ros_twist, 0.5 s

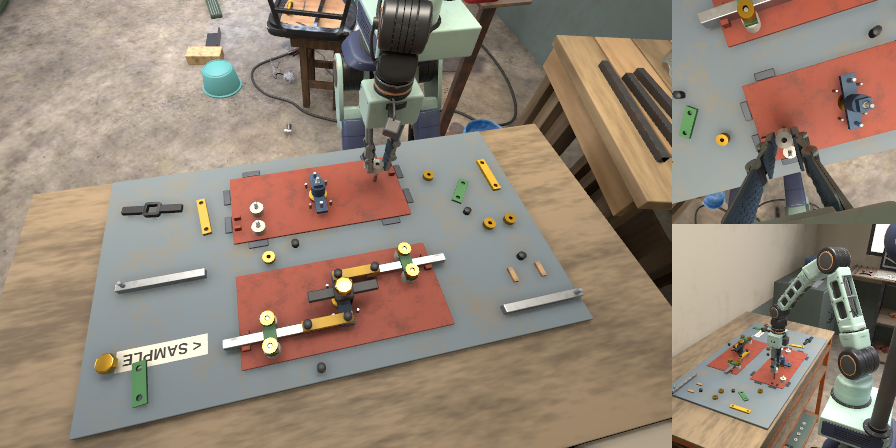R 410 -181 83, 0 0 -100, 0 -100 0, 26. Base. Camera 862 -378 615, -51 12 -85, 20 98 2

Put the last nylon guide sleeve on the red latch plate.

twist: {linear: {x: 0.003, y: 0.000, z: -0.044}, angular: {x: 0.00, y: 0.00, z: 0.00}}
gripper: {position: 0.015}
cmd_vel: {linear: {x: 0.000, y: 0.000}, angular: {z: 0.000}}
